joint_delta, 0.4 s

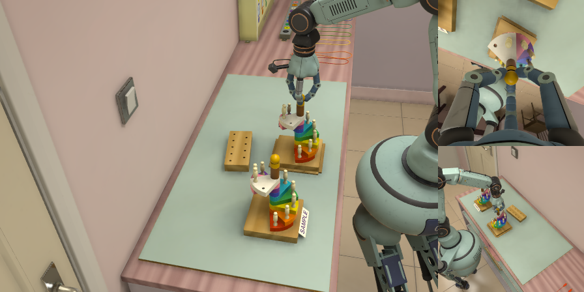R joints 141 16 110 8 62 75, -342 -279 233, 0 -1 -100, -77 64 0, 16, tips 0 -16 145, 14 9 145, -13 7 145. Torso joints 205. Base. Camera 676 -863 978, -75 23 -62, 35 94 -7

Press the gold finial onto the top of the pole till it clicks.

R498512509501481499485t500522488i472484480m527484480
